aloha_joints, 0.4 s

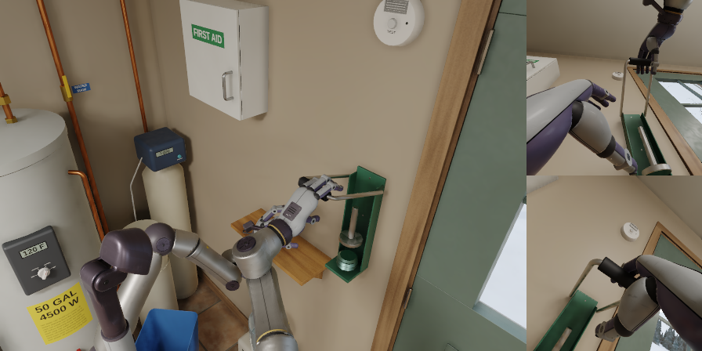R joints -37 -7 114 -125 60 104, 470 -213 1422, 87 -28 -40, 38 -13 92, 83, tips 17 1 137, 27 99 139, 5 102 138, -16 103 134. L joints -27 41 113 -31 -98 11, 546 -95 1220, 49 -85 17, -1 -20 -98, 106, tips 17 12 136, 28 -115 137, 6 -116 138, -18 -115 134. Camera -270 -483 1988, 72 44 -53, 52 -86 0
[-0.467, 0.715, 1.978, -0.542, -1.703, 0.186, 1.00, 0.017, 0.012, 0.136, 0.028, -0.115, 0.137, 0.006, -0.116, 0.138, -0.018, -0.115, 0.134, -0.640, -0.116, 1.989, -2.174, 1.053, 1.814, 0.78, 0.017, 0.001, 0.137, 0.027, 0.099, 0.139, 0.005, 0.102, 0.138, -0.016, 0.103, 0.134]

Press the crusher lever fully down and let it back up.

[-0.617, 0.712, 2.066, -0.123, -1.739, 0.233, 1.00, 0.017, 0.013, 0.136, 0.028, -0.115, 0.138, 0.005, -0.116, 0.138, -0.017, -0.116, 0.134, -0.542, 0.024, 1.621, -2.224, 0.860, 1.725, 0.78, 0.017, 0.001, 0.137, 0.027, 0.100, 0.139, 0.005, 0.102, 0.138, -0.017, 0.103, 0.134]
